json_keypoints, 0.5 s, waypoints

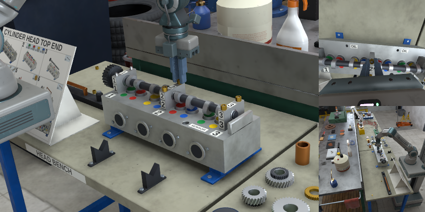R 436 -360 187, 0 1 -100, 18 -98 0, 12. Base. Camera -470 -1262 712, 61 67 -43, 71 -70 -9
{"arm": {"points": [435.4, -360.9, 307.4, 432.8, -344.5, 187.4, 438.7, -376.0, 187.3]}, "base": [0.0, 0.0, 0.000]}

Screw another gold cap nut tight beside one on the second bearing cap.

{"arm": {"points": [435.1, -360.7, 307.4, 445.9, -350.7, 187.5, 425.5, -369.9, 187.3]}}
